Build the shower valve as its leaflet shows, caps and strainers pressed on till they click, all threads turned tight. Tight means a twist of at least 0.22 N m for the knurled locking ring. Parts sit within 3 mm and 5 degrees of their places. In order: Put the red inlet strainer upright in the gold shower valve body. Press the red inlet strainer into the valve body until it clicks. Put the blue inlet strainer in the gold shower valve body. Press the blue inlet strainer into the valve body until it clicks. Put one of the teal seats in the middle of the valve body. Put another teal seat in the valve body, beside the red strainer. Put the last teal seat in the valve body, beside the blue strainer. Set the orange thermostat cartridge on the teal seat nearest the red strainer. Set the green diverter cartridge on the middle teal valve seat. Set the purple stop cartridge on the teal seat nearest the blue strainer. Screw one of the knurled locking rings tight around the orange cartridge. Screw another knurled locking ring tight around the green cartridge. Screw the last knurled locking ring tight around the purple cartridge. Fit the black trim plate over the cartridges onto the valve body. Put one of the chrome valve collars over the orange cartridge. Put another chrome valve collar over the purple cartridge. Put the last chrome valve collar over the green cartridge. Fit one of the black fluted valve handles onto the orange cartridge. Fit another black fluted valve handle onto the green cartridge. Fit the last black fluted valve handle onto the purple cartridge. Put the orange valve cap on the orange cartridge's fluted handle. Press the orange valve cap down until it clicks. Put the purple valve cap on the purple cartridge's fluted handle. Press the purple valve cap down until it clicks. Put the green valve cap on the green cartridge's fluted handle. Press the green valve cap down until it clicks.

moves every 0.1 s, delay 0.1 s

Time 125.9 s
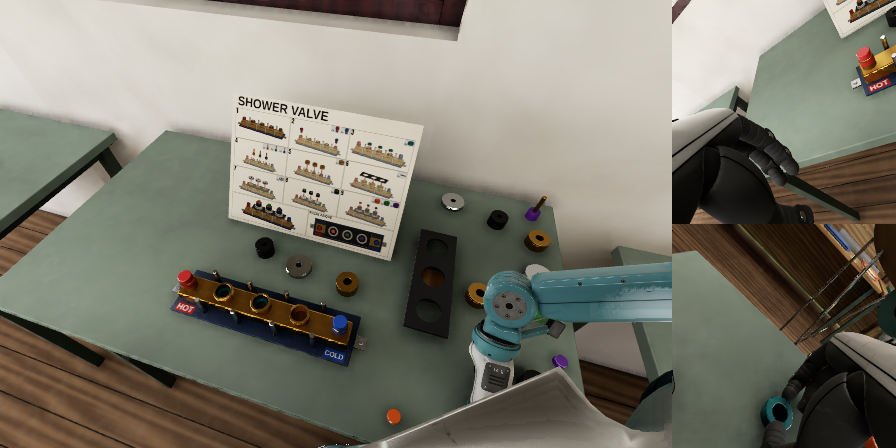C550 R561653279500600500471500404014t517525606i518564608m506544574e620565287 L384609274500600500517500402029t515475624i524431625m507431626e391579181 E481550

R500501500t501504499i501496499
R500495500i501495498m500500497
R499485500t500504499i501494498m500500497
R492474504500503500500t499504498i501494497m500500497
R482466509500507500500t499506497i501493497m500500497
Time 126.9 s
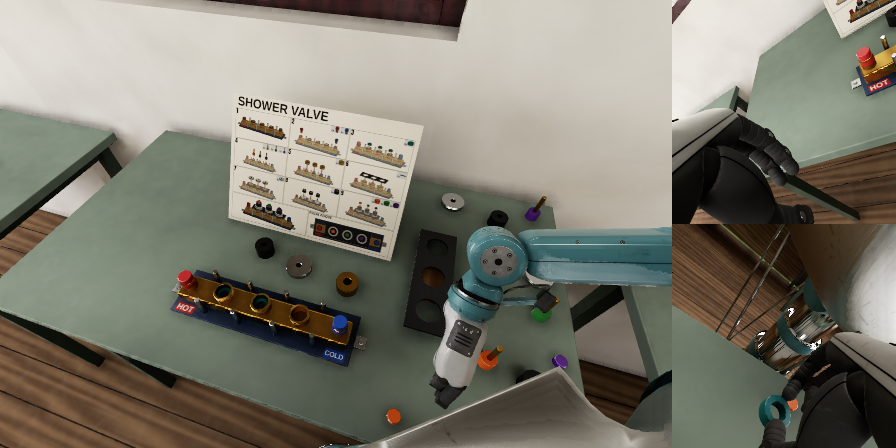C550 R540633289501600500445500416012t518527607i518565608m506544565e615565294 L384609274500600499517499402029t515475624i524431625m507431626e391579181 E481550

R454490522500518500500
R454492522500518501500m500500501
R454494522501519501500
R454495522501519500500
R454496521500518500500t500504498i501494497m500501499
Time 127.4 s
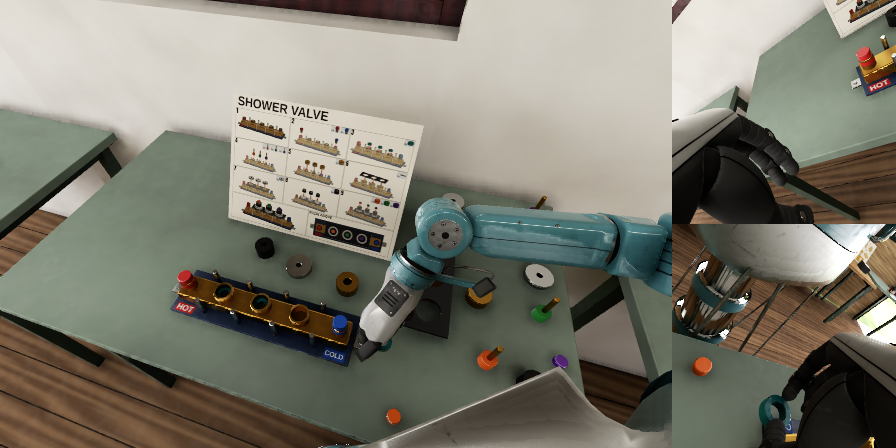C550 R518629300501600500422501437012t517527607i518565608m506544566e604572301 L384609274500600499517499402029t515475624i524431625m507431626e391579181 E481550

R454497522500518501500t500505498i501493497m500501498
R455498522501518501500i501492497
R456501521501518500500t500506497m500500498
R457506520501517500500i502491496
R465510516500514500500
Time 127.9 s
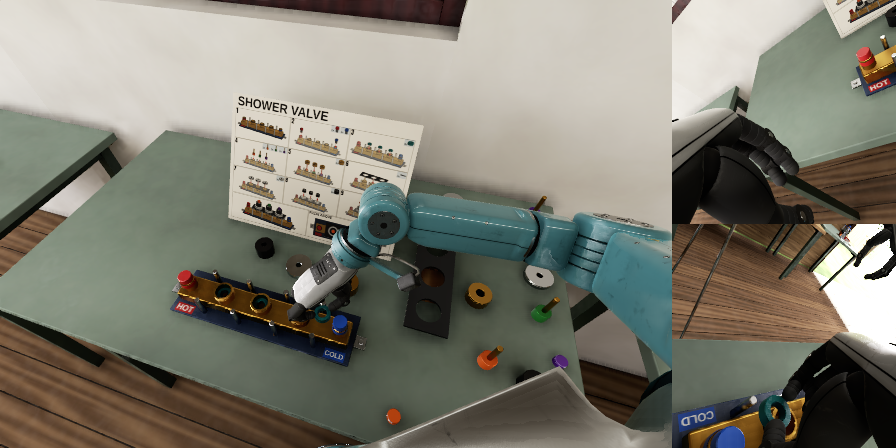C550 R491629313501600500405501469013t518527607i517564609m506545563e582582309 L384609274500600499517499402029t515475624i524431625m507431626e391579181 E481550

R478514510500509501500
R489513505501505501500
R497507502i501493496
hold
hold
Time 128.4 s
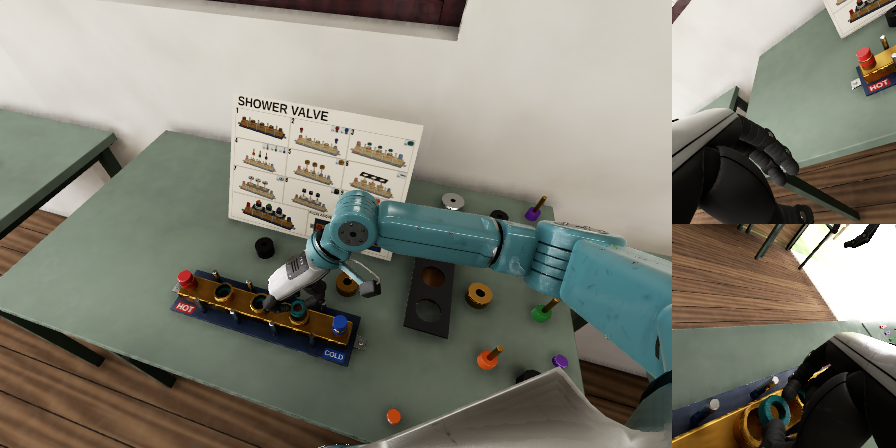C550 R485633316500600500403500478013t518527607i518565608m506545563e577584308 L384609274500600499517500402029t515475624i524431625m507431626e391579181 E481550

Rt499503498i501494498
R500504501t499502498i501495498m500500501
R499512502501500502500m500500502
R499514502501500503500
R500510501
R500506500
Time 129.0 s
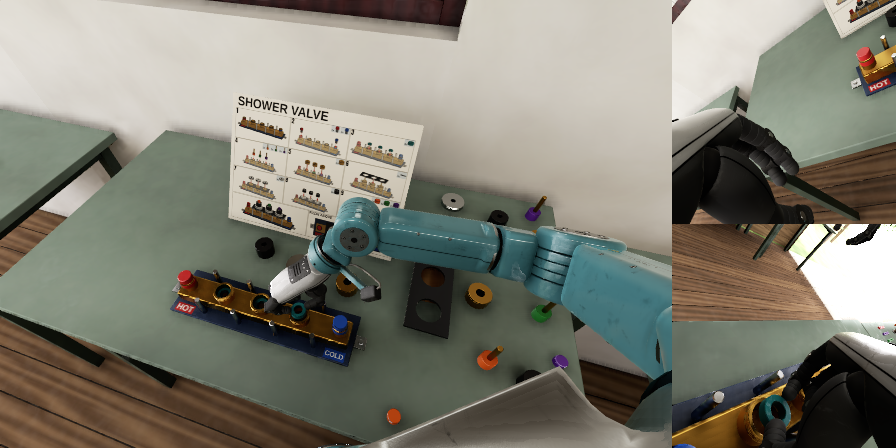C550 R484638317498600501403498477013t517527607i518565609m506545565e577586307 L384609274500600499517500402029t515475624i524431625m507431626e391579181 E481550

R500504500
R500503500
R500502500
R500502499
R500502500
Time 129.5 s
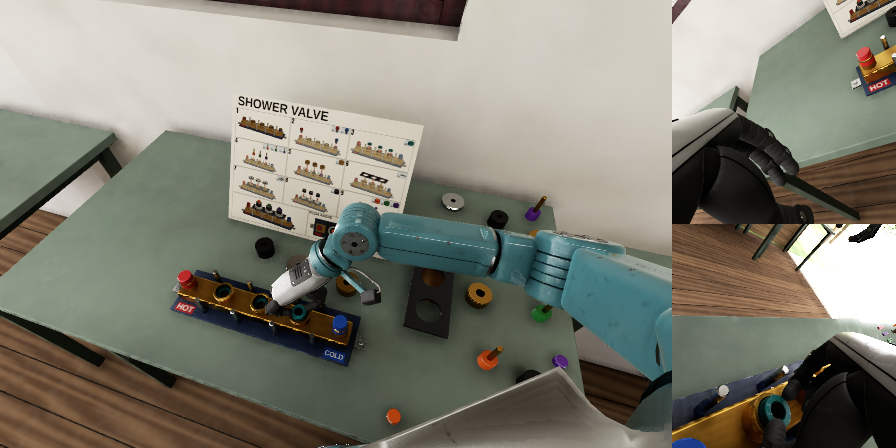C550 R484640317497600501403498477013t517527607i518565609m506545565e577587306 L384609274500600499517500402029t515475624i524431625m507431626e391579181 E481550

R500502500
hold
hold
hold
Rt499501499i500497499
Rt499500500i500499500
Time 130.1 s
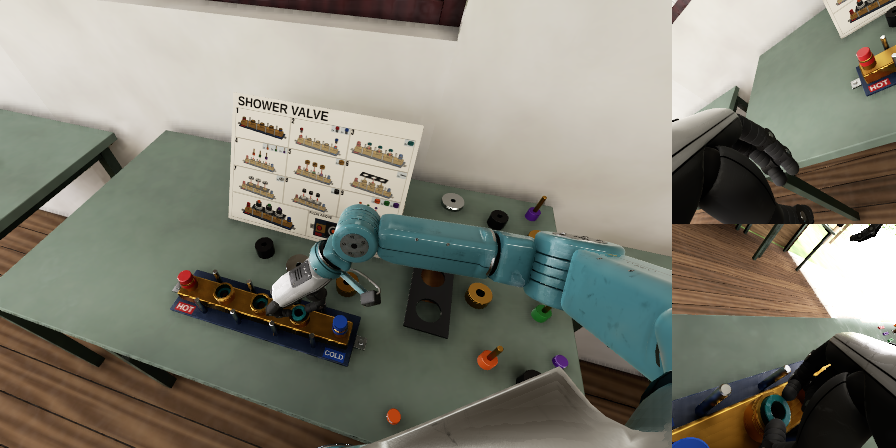C550 R484640317498600501403498477013t517527607i518565609m506545565e577587306 L384609274500600499517500402029t515475624i524431625m507431626e391579181 E481550

Rt500499500i500501500
Rt500498500i500502500
Rt500497500i500503500
Rt499493500i499508500m500499504
Rt499495500i499507499m500500506
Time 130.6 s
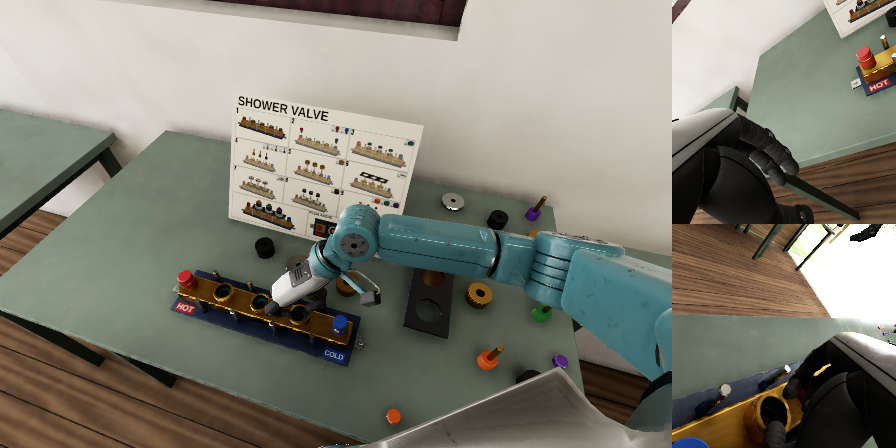C550 R484640317498600501403498477016t517524607i517567609m506545565e577587306 L384609274500600499517500402029t515475624i524431625m507431626e391579181 E481550

Rm500499507
Ri500501499
Rm500499503
Rm500500502
hold
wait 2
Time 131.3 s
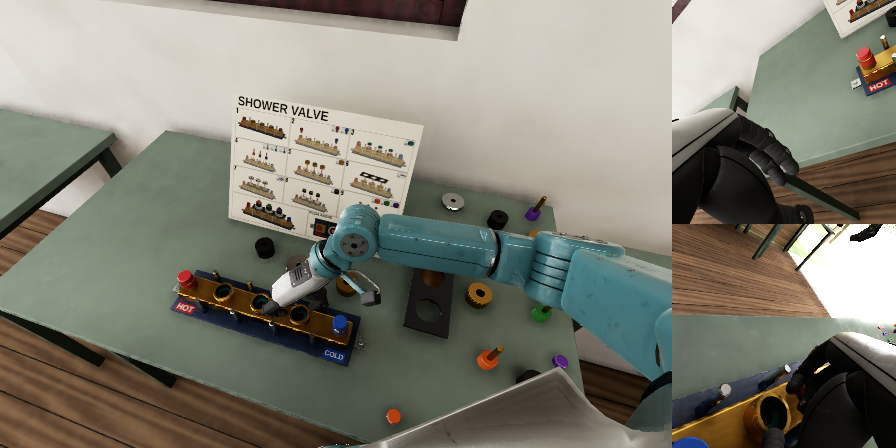C550 R484640317498600501403498477023t516520607i517573608m506543574e577587306 L384609274500600499517500402029t515475624i524431625m507431626e391579181 E481550

R500494500
R500483500500500499500
R499475500
R499474500499500498500
R500481500
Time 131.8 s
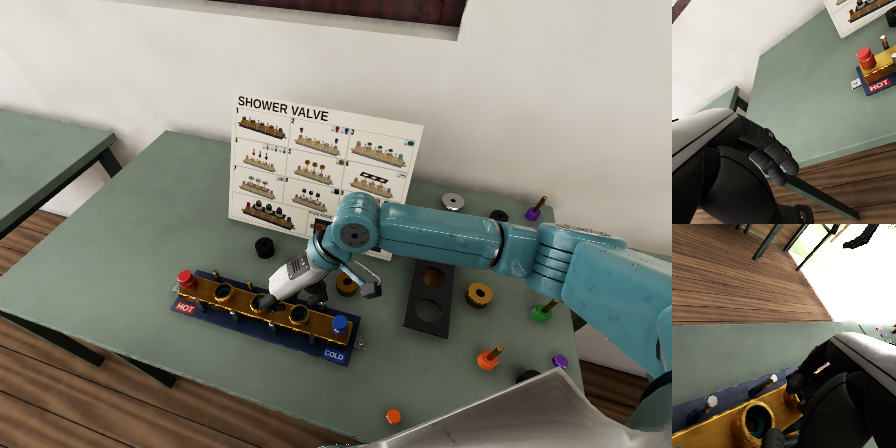C550 R484631317499600501403499478023t516520607i517573608m506544574e577584309 L384609274500600500517500402029t515475624i524431625m507431626e391579181 E481550

R500491500
hold
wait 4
R499500499
hold
hold
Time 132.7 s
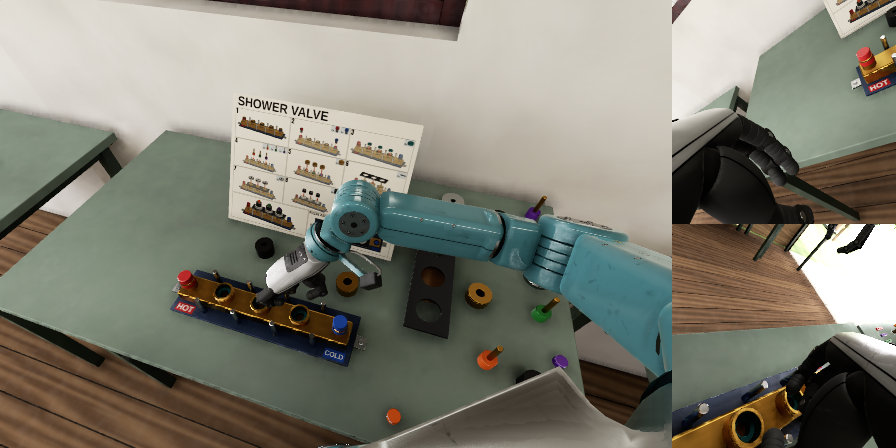C550 R484629316500600500403500477023t516520607i517573608m506544574e577583309 L384609274500600499517500402029t515475624i524431625m507431626e391579181 E481550

hold
Rt501500501i500501502m500500501
Rt501496508i500508511m499501512
Rt502485516i501520517m498513534
Rt500474515i504526514m499544547
Rt501474508i507522505m501558537
Rt499482501m502548517
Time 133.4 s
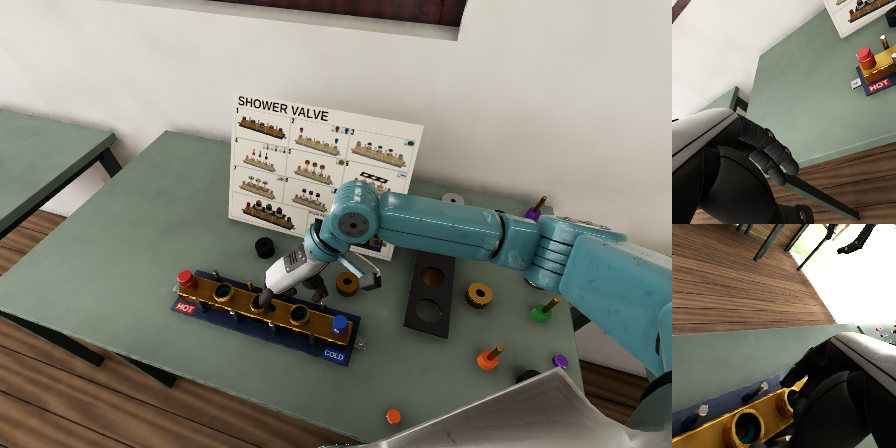C550 R484629316500600500403500477068t517500624i519599626m504568618e577583309 L384609274500600499517500402029t515475624i524431625m507431626e391579181 E481550

Rt498492499i504504499m502526502
hold
hold
R509494499500497500500t499509501i500494501m500495499
R519488496500493500500t499512501i500488501m500489499
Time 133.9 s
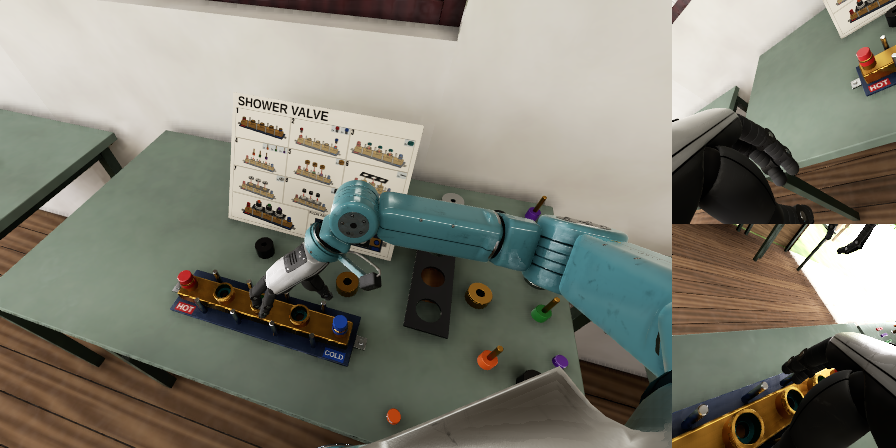C550 R484629316500600500403500477096t516488623i524605624m507606626e578583309 L384609274500600499517500402029t515475624i524431625m507431626e391579181 E481550

R533488493500488500500t500515501i500488501m500489500
R545491491500485500500t500512500i500489500m500488500
R551494490499483499500t500512500i500489500m500488500
R553496489499481499500t500513500i500490500m500488500
R553498489500481500500t500512500i500490500m500488500
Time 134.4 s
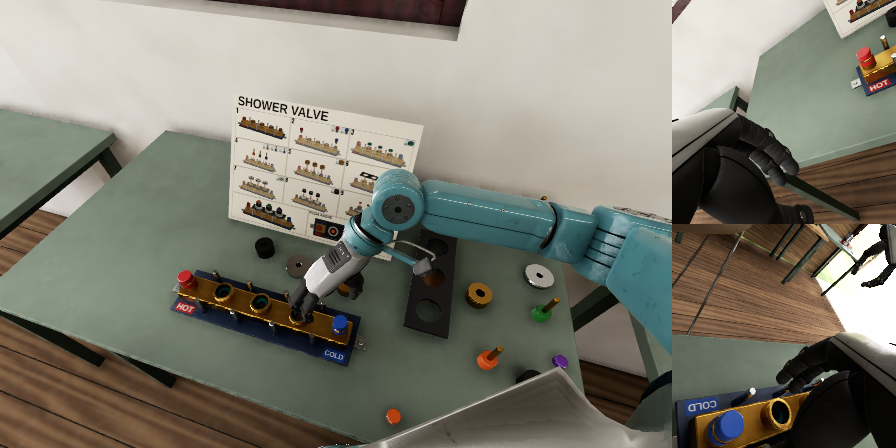C550 R506624312500600500412500453062t515509624i524586626m506587625e596575306 L384609274500600500517500402029t515475624i524431625m507431626e391579181 E481550

R554499489500481500500t500501500i500501500m500499500
R554500488499481499500t500503500i500498500m500498500
R553500489499481499500t500499500i500497500m500498500
R553501489499482499500t500503500m500495500
R554502489500482499500t500503500i500495500m500495500
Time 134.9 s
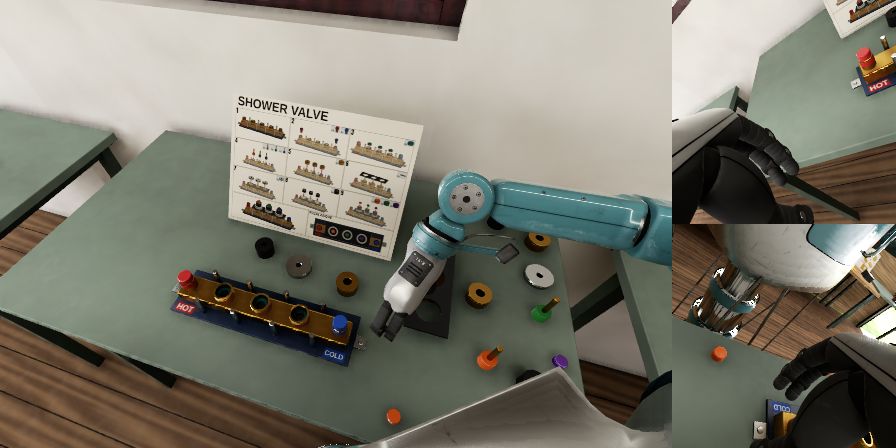C550 R531623306500600500431500428049t515516625i524580626m506580625e610566299 L384609274500600500517500402029t515475624i524431625m507431626e391579181 E481550

R554503489500481500500i500498500m500499500
R553503489499481500500t500507499i500496499m500497499
R551505490499482499500t500501500m500499500
R547507491500484499500t500505499i500496499m500496499
R536509492500487499500t500498500i500501500m500499500
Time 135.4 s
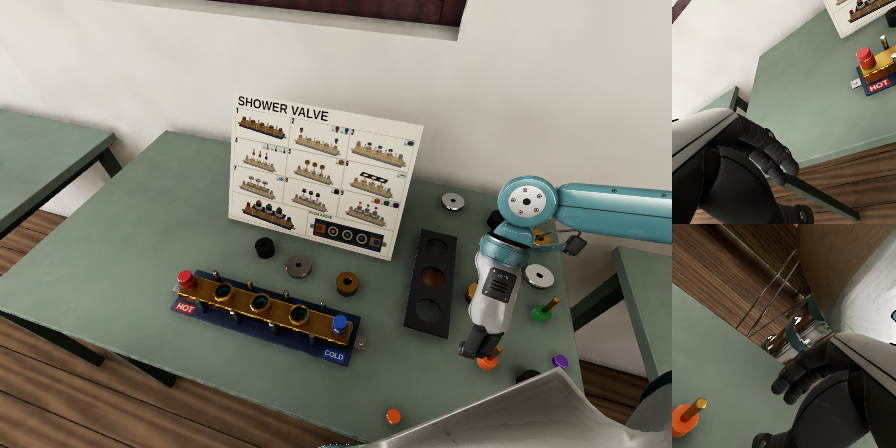C550 R563625300500600500461500408038t515521624i524574625m506575625e624551288 L384609274500600500517500402029t515475624i524431625m507431626e391579181 E481550

R523510495500491500500
R511507498m500501501
R504503500
R500501500500500499500
Rt500499500
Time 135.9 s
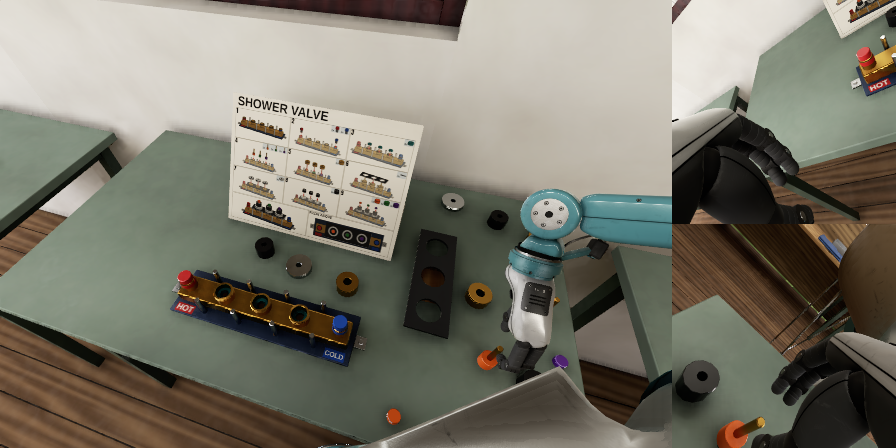C550 R571628298500600500471500404040t515520624i524575625m506575625e625549286 L384609274500600499517500402029t515475624i524431625m507431626e391579181 E481550

hold
R500501500
R500511500
R500523499
R500530499
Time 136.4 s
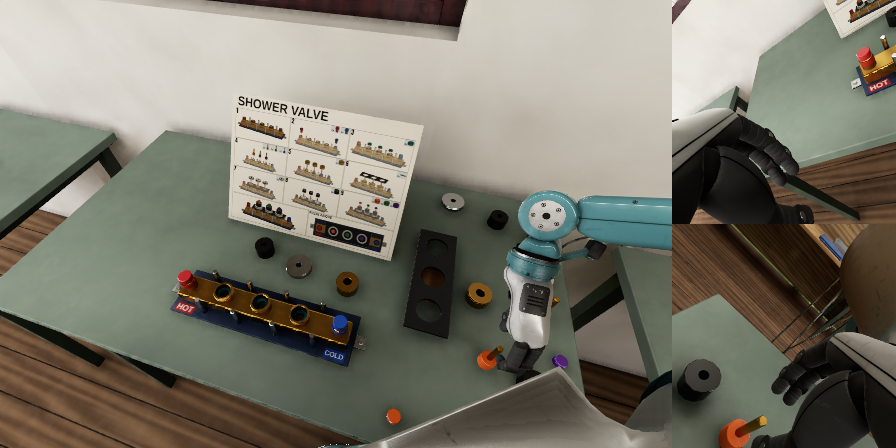C550 R571632298500600500471500404041t515519624i524575625m506575625e624552287 L384609274500600500517500402029t515475624i524431625m507431626e391579181 E481550

R500532500
R500529500
R500523499e494510504
R500513500
hold
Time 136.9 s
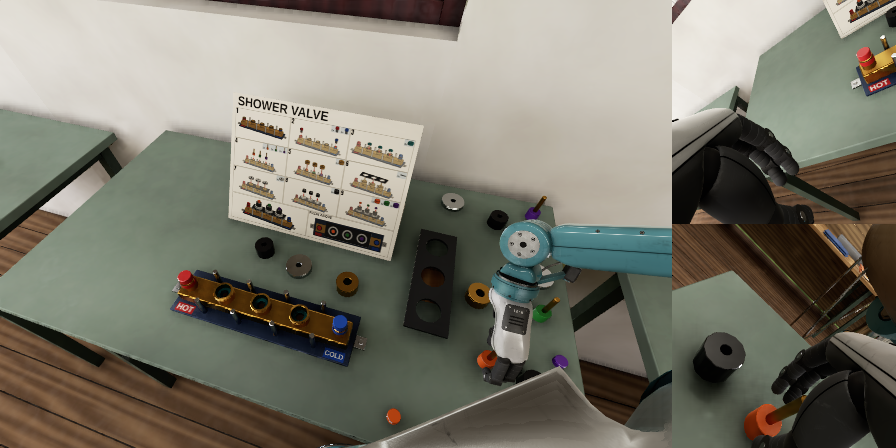C550 R571646298500600499471500404041t515519624i524575625m506575625e621559288 L384609274500600500517500402029t515475624i524431625m507431626e391579181 E481550

R500501500
hold
Rt500502500i500498500m500497500
Rt500505500i500496500m500495500
Rm500495500
Rt500504500i500496500m500495500
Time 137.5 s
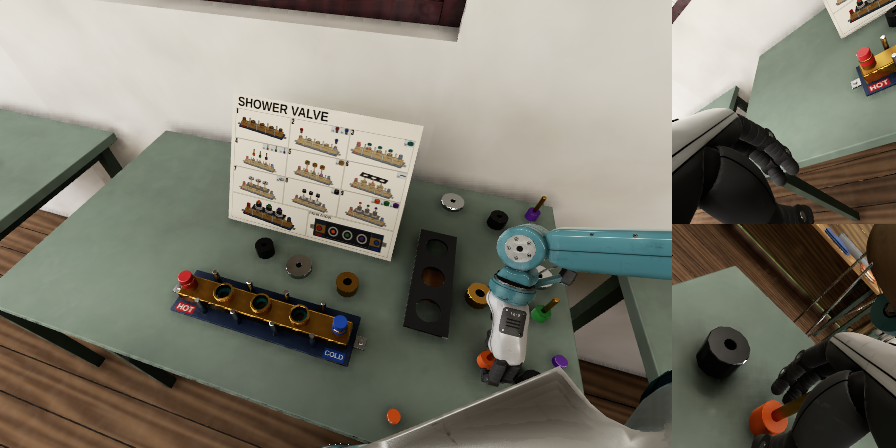C550 R571647298500600500471500404037t515521624i524573625m506572625e621560289 L384609274500600499517500402029t515475624i524431625m507431626e391579181 E481550

Rt500503500i500496500m500495500
Rt500503500i500496500m500495500
Rt500503500i500496500m500495500
Rt500503500i500496500m500495500
Rt500499500i500496500m500500499
